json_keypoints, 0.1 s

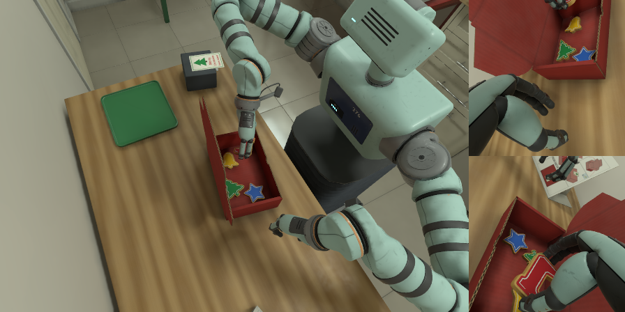R 449 -38 115, 0 -1 -100, 55 83 -1, 57, tips 13 3 105, 18 73 106, 4 73 105. L 471 228 129, -10 13 -99, -62 76 17, 32, tips 13 -16 104, 18 -62 106, 4 -61 106. Base. Camera 679 285 759, -25 -41 -87, -89 44 5
{"right": {"points": [448.9, -36.6, 234.8, 427.3, -69.8, 115.1, 470.0, -5.7, 114.5], "thumb": [12.9, 3.1, 104.7], "index": [18.0, 72.9, 105.6], "middle": [3.6, 72.5, 105.4]}, "left": {"points": [483.2, 212.3, 247.2, 454.4, 248.0, 133.3, 487.1, 207.9, 124.5], "thumb": [12.6, -16.5, 104.2], "index": [18.1, -61.8, 105.6], "middle": [3.8, -61.4, 105.5]}, "base": [0.0, 0.0, 0.000]}

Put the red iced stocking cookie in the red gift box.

{"right": {"points": [450.8, -23.6, 227.0, 435.0, -50.2, 107.0, 467.2, 3.0, 107.1], "thumb": [12.8, 13.7, 104.6], "index": [17.8, 65.2, 105.5], "middle": [3.6, 68.3, 105.0]}, "left": {"points": [482.9, 212.3, 247.0, 454.1, 248.2, 133.1, 486.9, 207.9, 124.3], "thumb": [12.0, -16.5, 104.3]}}
